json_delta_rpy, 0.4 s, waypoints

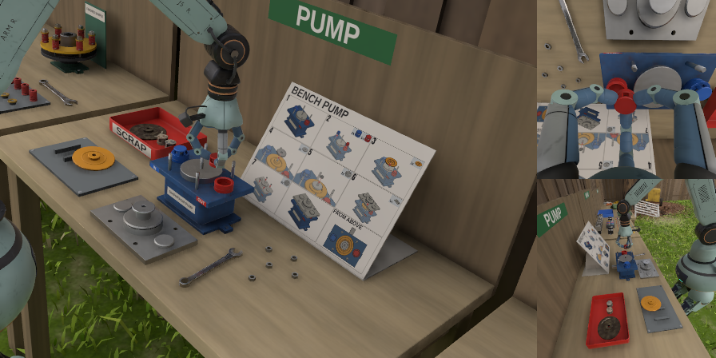R 438 -145 159, 0 1 -100, 49 87 1, 24, tips 0 -22 132, 17 9 132, -18 9 132. Base. Camera -324 -1022 758, 64 60 -48, 73 -68 12

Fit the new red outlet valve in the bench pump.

{"arm": {"position": {"x": 9.7, "y": -17.8, "z": -24.2}, "rotation": {"roll": -0.5, "pitch": -0.3, "yaw": 0.0}, "grip": 0.07, "thumb": {"thumb_x": 0.0, "thumb_y": 4.0, "thumb_z": -2.0}, "index": {"index_x": -5.0, "index_y": -4.0, "index_z": -3.0}, "middle": {"middle_x": 7.0, "middle_y": -5.0, "middle_z": -4.0}}}
